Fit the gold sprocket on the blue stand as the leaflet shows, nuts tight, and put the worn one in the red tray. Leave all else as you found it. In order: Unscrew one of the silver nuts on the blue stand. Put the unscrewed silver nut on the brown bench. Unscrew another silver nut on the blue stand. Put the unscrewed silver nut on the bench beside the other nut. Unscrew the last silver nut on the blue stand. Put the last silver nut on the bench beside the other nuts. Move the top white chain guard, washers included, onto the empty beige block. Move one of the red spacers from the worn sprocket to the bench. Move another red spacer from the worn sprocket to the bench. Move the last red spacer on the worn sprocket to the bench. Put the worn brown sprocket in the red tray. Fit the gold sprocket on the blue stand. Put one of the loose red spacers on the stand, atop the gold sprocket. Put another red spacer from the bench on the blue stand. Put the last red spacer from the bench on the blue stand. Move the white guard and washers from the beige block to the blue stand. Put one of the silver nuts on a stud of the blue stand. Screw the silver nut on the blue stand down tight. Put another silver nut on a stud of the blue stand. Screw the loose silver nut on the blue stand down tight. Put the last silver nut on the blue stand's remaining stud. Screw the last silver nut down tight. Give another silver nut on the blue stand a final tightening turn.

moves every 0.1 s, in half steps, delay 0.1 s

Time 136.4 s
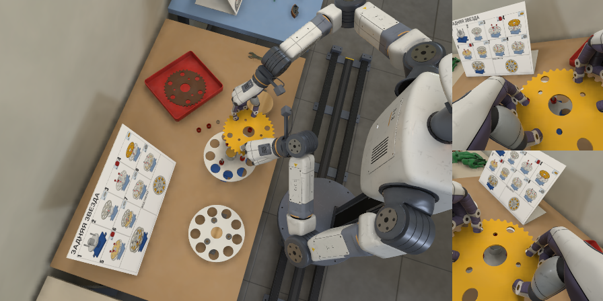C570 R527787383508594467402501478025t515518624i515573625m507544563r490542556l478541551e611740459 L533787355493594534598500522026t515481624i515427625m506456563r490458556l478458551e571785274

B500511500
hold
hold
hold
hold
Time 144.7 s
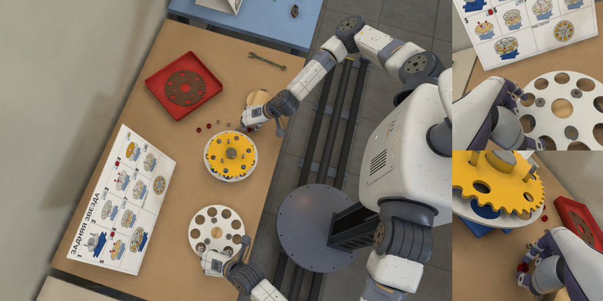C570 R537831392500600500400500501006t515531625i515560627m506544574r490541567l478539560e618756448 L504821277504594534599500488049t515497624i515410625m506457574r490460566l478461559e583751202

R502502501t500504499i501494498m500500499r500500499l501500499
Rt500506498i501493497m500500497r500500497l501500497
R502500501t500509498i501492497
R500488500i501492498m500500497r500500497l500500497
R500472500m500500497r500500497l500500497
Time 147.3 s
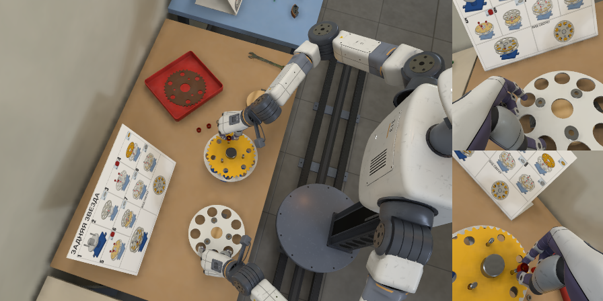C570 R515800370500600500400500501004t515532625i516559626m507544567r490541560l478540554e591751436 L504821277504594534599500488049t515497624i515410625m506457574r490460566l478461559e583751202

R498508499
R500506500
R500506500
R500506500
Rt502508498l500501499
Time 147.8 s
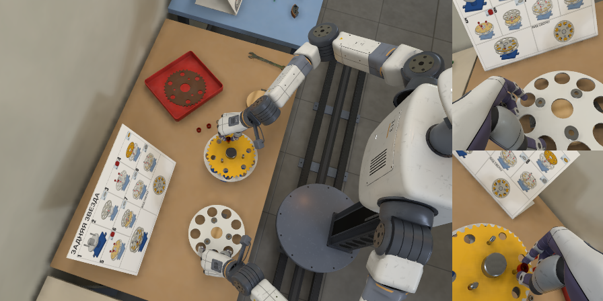C570 R514802370500600500400500501004t515532625i516559626m507544567r490541560l478540554e591751436 L504821277504594534599500488049t515497624i515410625m506457574r490460566l478461559e583751202

hold
hold
R500510500
R500522500
R499530502
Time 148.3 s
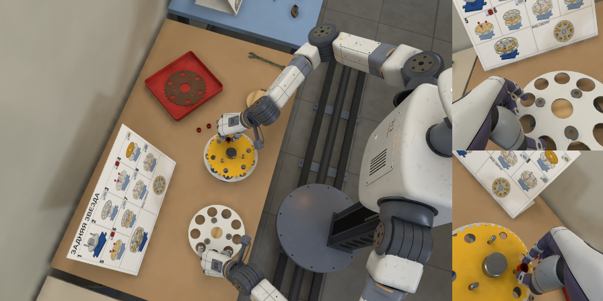C570 R514804370500600500400500501005t516532625i516559626m507544567r490541559l478541553e592752435 L504821277504594534599500488049t515497624i515410625m506457574r490460566l478461559e583751202

R499528502t500506498i501494498
R500518500t500502500i500498500
Rt500499500i500501500
Rt500497500i500503500
Rt500495500i499505500
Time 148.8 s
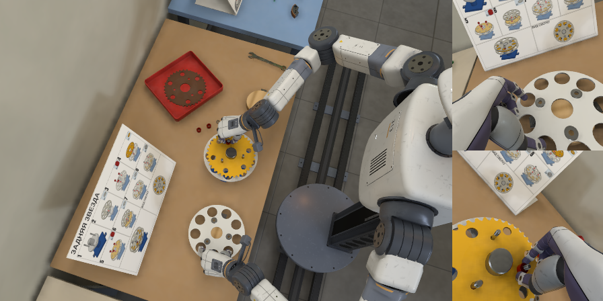C570 R514808370500600500400500501006t516530625i515559627m507544567r490541559l478541553e593754435 L504821277504594534599500488049t515497624i515410625m506457574r490460566l478461559e583751202

Rt500491500i499512499m500500502r500500502l500500502
Rt499496499i499512498r500498503
Rt500499499m500500502r500498503l501498503
Ri500500499m500500502r500499503l501498503
Rt500501500i501497501m500500505
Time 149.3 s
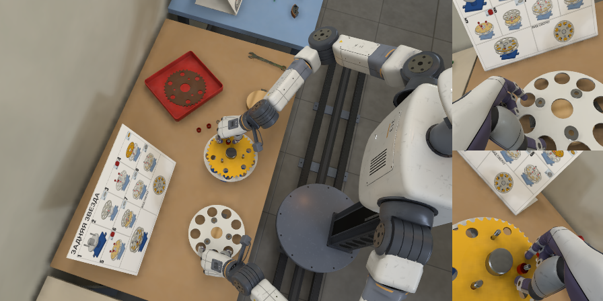C570 R514808370500600500400500501019t515524624i515572625m507544568r490540562l478540555e593754435 L504821277504594534599500488049t515497624i515410625m506457574r490460566l478461559e583751202

Ri500496501m500500505r500500502l500500502
Rm500500502l500500502
Rm500500502r500501502
hold
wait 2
R500478500
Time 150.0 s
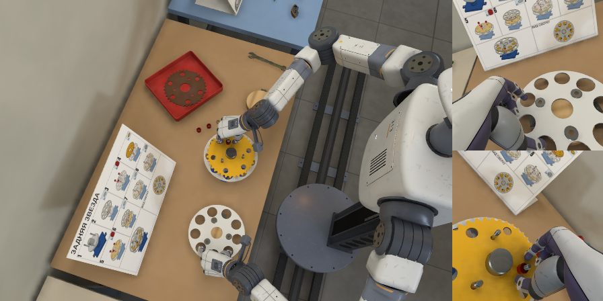C570 R514808370500600500400500501016t515525624i515569625m507543574r490540566l479539559e593754435 L504821277504594534599500488049t515497624i515410625m506457574r490460566l478461559e583751202

R498454503e491476511
R486438519e489464517
R473440540
R454462566
R443488585
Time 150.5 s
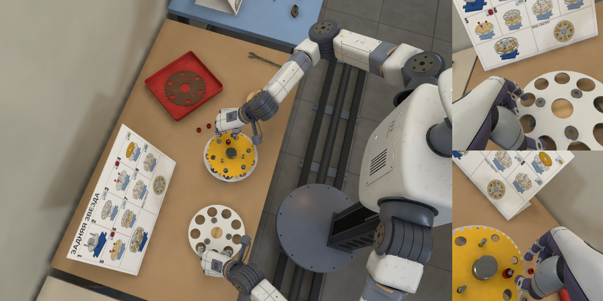C570 R511796376500600500400500501016t515525624i515568625m507543574r490540566l479539559e591747439 L504821277504594534599500488049t515497624i515410625m506457574r490460566l478461559e583751202

R439512591500502500500
R441528584
R459560559e497508493
R477590533500500500500 L500500500
R493606512
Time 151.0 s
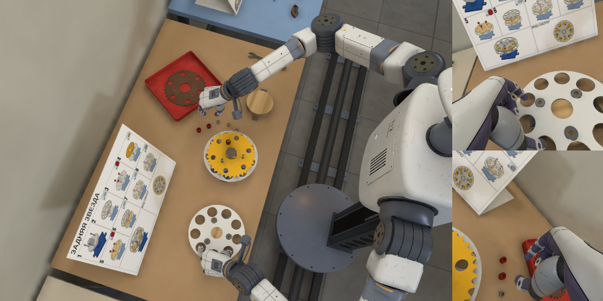C570 R498802395500600500400500502016t515525624i515568625m507543574r490540566l479539559e592745440 L504821277504594534599500488049t515497624i515410625m506457574r490460566l478461559e583751202

R498602503
R501582498
R501558498
R501530498
hold
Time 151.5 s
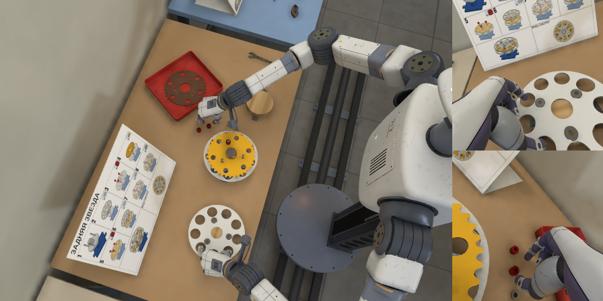C570 R497824396501600500400501501016t515525624i515568625m507543574r490540566l479539559e592754434 L503821277504594534599500488049t515497624i515410625m506457574r490460566l478461559e583751202

hold
R500512500
R500526500
R501530498
R501522498
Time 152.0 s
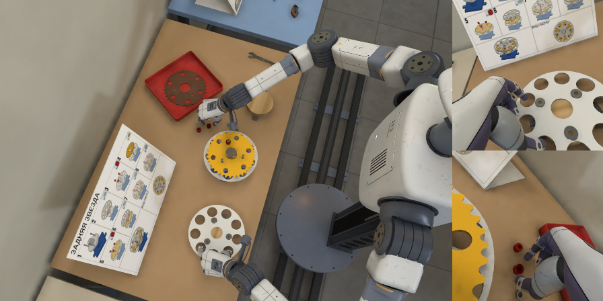C570 R497829396500600500400500501016t515525624i515568625m507543574r490540566l479539559e592757432 L504821277504594534599500488049t515497624i515410625m506457574r490460566l478461559e583751202

R500512500
Re497496501
hold
Rt500504500i501495500
hold
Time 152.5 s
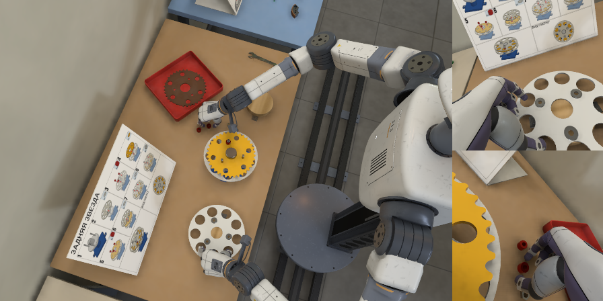C570 R497831396500600500400500501016t515525624i515568625m507543574r490540566l479539559e591756431 L504821277504594534599500488049t515497624i515410625m506457574r490460566l478461559e583751202

Rt499504500i500494500
Rt499504500i500495500
Rt499504500i500495500
Rt500504500i501494500
Rt500502500
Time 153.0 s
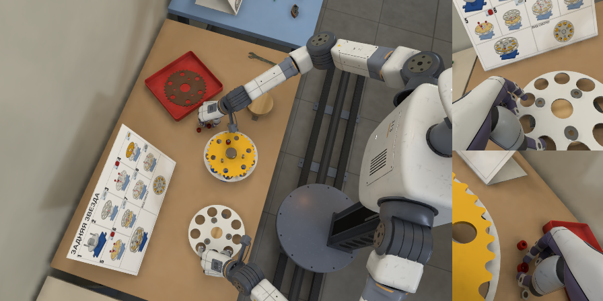C570 R497831396500600500400500501007t515531624i515561626m507544575r490540566l479539559e591756432 L504821277504594534599500488049t515497624i515410625m506457574r490460566l478461559e583751202

Rt501504499i501495498m499500499r500500499
R500500500t501506498i501494497m500500497r500500497l500500498
R500490500t501508498i501493498
R500474500m500500497r500500497l501500497
R498454499m500500497r500500497
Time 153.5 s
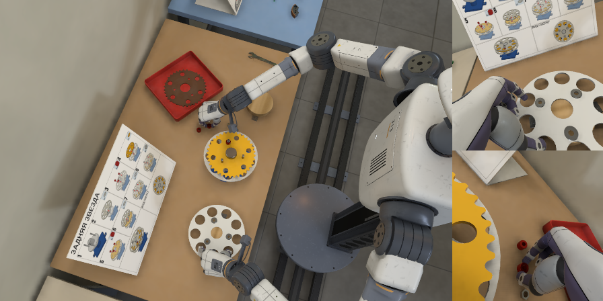C570 R497830396501600500400501501005t515532624i516559625m507544572r490540564l479539558e592756432 L503821277504594534599500488049t515497624i515410625m506457574r490460566l478461559e583751202

R500436500m500500497l501501498
R500414500m500500497r500501497l500501498
R500400500e498456529
R505396491e497454528
R514400481500496500500m500500498r499501499l500501499e499460525
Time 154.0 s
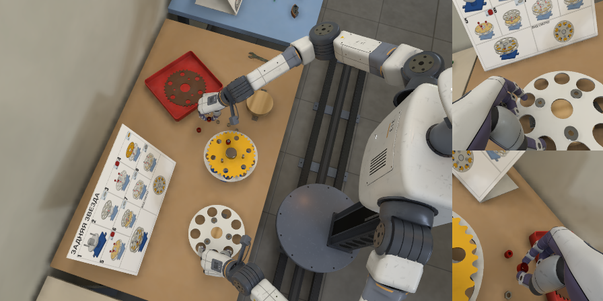C570 R497810396500600500400500502005t515532624i516559626m507544568r491541560l479540554e592747439 L504821277504594534599500488049t515497624i515410625m506457574r490460566l478461559e583751202

R535428456500484500500e506474520
R552458431500470500500e509486515
R565486418498460499500e511496509
R567498415498458499500e509502505
R568504413498458499500
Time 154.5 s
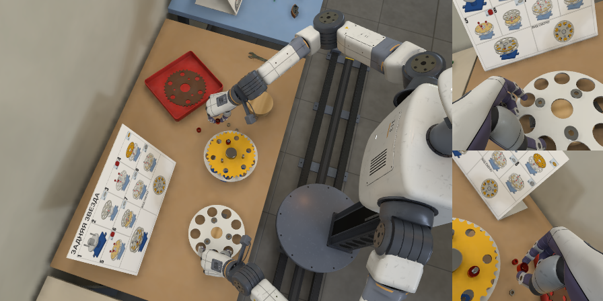C570 R508796381499600500402499480005t515532624i516559626m507544566r490542559l479541554e594744443 L504821277504594534599500488049t515497624i515410625m506457574r490460566l478461559e583751202

R568506413501458498500
R562504419501462498500
R558504425500466500500
R546504441498472499500
R532502459498480499500
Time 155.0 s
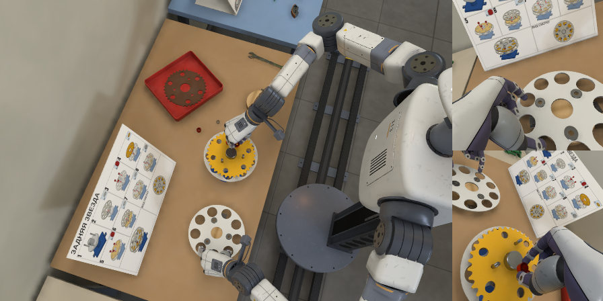C570 R523797362499600501413500451005t515532624i516559626m507544566r490542559l479541554e593746441 L504821277504594534599500488049t515497624i515410625m506457574r490460566l478461559e583751202

R518500478498488499500
hold
hold
hold
hold
R497512501
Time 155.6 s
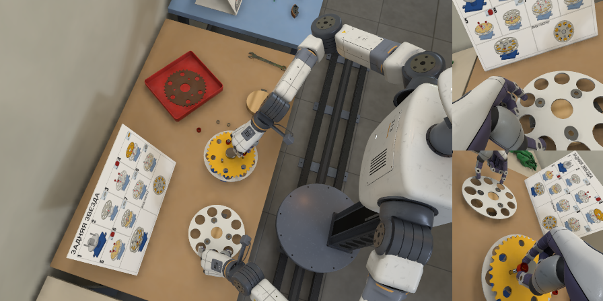C570 R528798356500600500419500442005t515532624i516559626m507544566r490542559l479541554e593746440 L504821277504594534599500488049t515497624i515410625m506457574r490460566l478461559e583751202

R496522500
R497520501
R498512499
R500508500
R501506498
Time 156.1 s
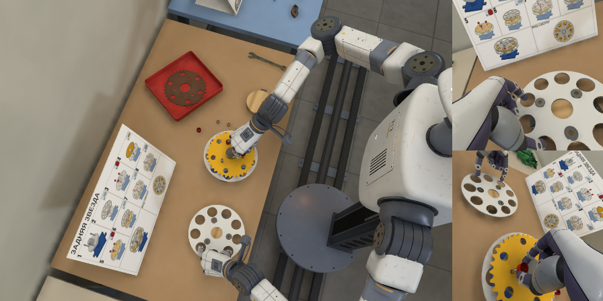C570 R527801356500600500418500442005t515532624i516559626m507544566r490542559l479541554e593748440 L503821277504594534599500488049t515497624i515410625m506457574r490460566l478461559e583751202

R500506500
R500506500
hold
hold
R500502500
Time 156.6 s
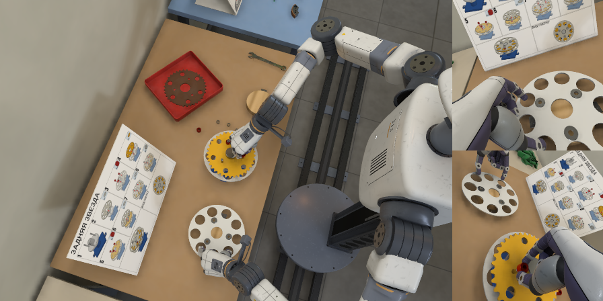C570 R527802356500600500418500442005t515532624i516559626m507544566r490542559l479541554e593748439 L504821277504594534599500488049t515497624i515410625m506457574r490460566l478461559e583751202

R503500499e497494501
R503504499
R500506500
R500506500
R500502500
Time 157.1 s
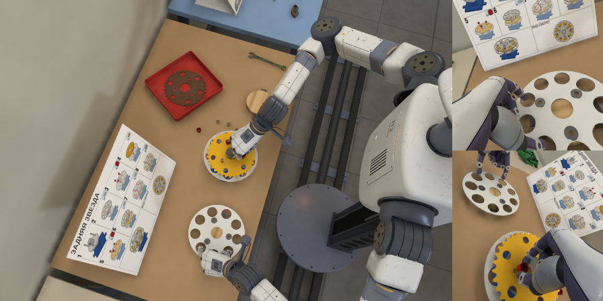C570 R527803356500600500418500442005t515532624i516559626m507544566r490542559l479541554e593748439 L504821277504594534599500488049t515497624i515410625m506457574r490460566l478461559e583751202

hold
hold
R500510500
R500520500
R500524500
R500520500t500505499i501494498
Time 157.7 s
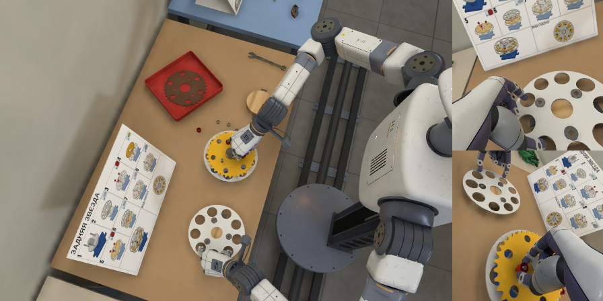C570 R527805356500600500418500442005t515532624i516559626m507544566r490542559l479541554e594749439 L504821277504594534599500488049t515497624i515410625m506457574r490460566l478461559e583751202

R500514500t500502500i500498500
Rt500499500i500501500
Rt500497500i499503500
Rt500495500i499505500
Rt500492499i499510499m500499503r500499503l500500502
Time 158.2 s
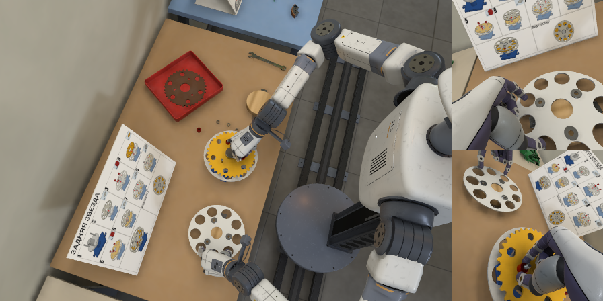C570 R527808356500600500418500442007t515530625i516561626m507544566r490542559l479541554e594750438 L504821277504594534599500488049t515497624i515410625m506457574r490460566l478461559e583751202

Rt500497499i500507499m500500505r500498503
Rt500499500m500500505r500498504l501498503
Rm500500505r500499503l501498503
Ri500499500m500500502l500498503
Rm500500502r500500502l500500502
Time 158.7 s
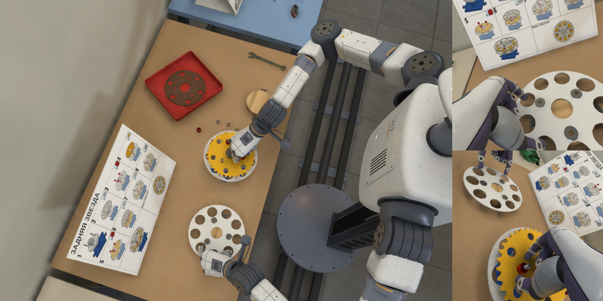C570 R527808356500600500418500442016t515525624i515569625m507543572r490539563l479539557e594750438 L504821277504594534599500488049t515497624i515410625m506457574r490460566l478461559e583751202

Rl500500502
Rr500501501
Rr500501501
R500488500
R500466500
R490446508500504500500
R475438522500510500500
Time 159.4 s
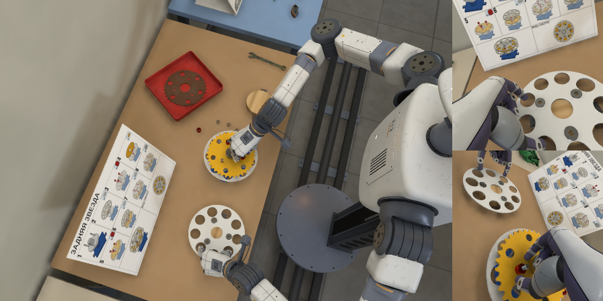C570 R527805356500600500418500442016t515525625i515568625m507543574r490540566l478539560e594749439 L504821277504594534599500488049t515497624i515410625m506457574r490460566l478461559e583751202

R453450542500520500500
R431474558500532500500e488478504
R418494572501538498500
R414500574501540498500
R414500574500540500500
